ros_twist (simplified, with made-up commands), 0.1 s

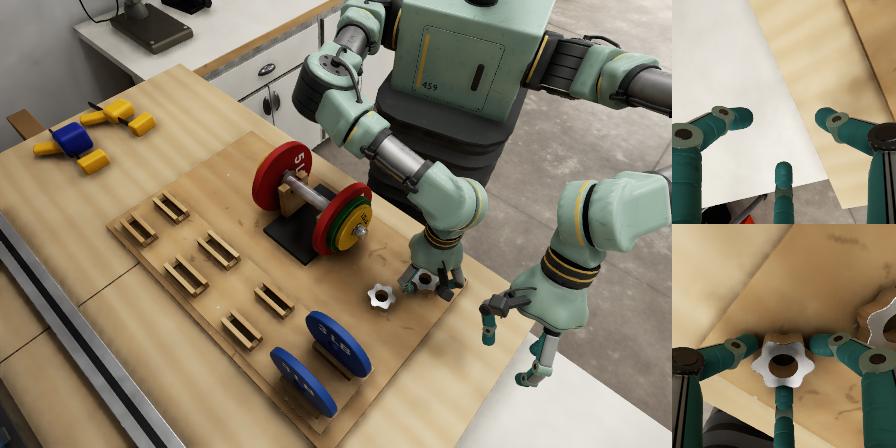R 483 109 27, 0 0 -100, -5 -100 0, 53, tips 0 -35 146, 30 17 146, -30 17 146. L 615 270 157, 38 3 -93, -21 -97 -12, 63, tips 0 40 147, 34 -20 146, -34 -20 147. Base. Camera 910 119 738, -53 -26 -81, -45 89 1

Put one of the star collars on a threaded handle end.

right_twist: {linear: {x: 0.000, y: 0.000, z: 0.000}, angular: {x: 0.00, y: 0.00, z: 0.00}}
right_gripper: {position: 0.031}
right_thumb: {thumb_x: 0.000, thumb_y: 0.107, thumb_z: -0.045}
right_index: {index_x: -0.111, index_y: -0.064, index_z: -0.075}
right_middle: {middle_x: 0.112, middle_y: -0.064, middle_z: -0.076}
left_twist: {linear: {x: 0.000, y: 0.000, z: 0.000}, angular: {x: 0.00, y: 0.00, z: 0.00}}
left_gripper: {position: 0.064}
left_thumb: {thumb_x: 0.000, thumb_y: 0.000, thumb_z: 0.000}
left_index: {index_x: 0.000, index_y: 0.000, index_z: 0.000}
left_middle: {middle_x: 0.000, middle_y: 0.000, middle_z: 0.000}
cmd_vel: {linear: {x: 0.000, y: 0.000}, angular: {z: 0.00}}
